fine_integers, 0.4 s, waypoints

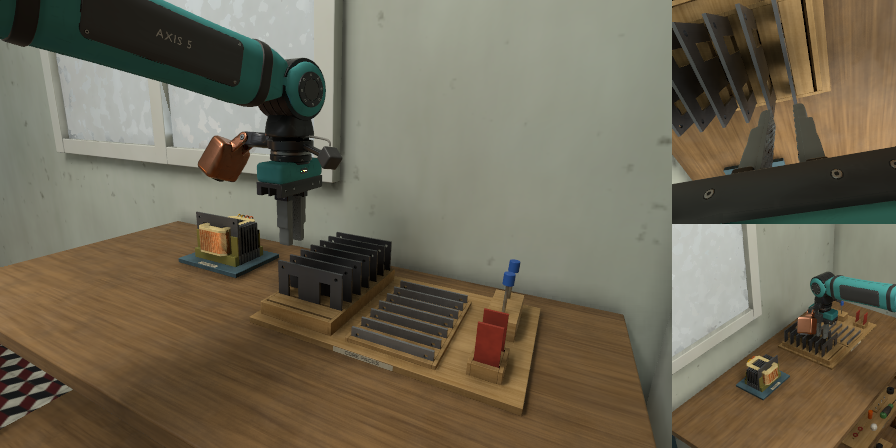R 596 -371 133, 1 1 -100, -92 40 -1, 20. Camera -12 -509 324, 96 10 -27, 11 -99 1
59650,-37140,13298,-17208,26154,-15,2045

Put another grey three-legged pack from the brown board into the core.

56821,-40528,11398,-17236,26237,-57,2045
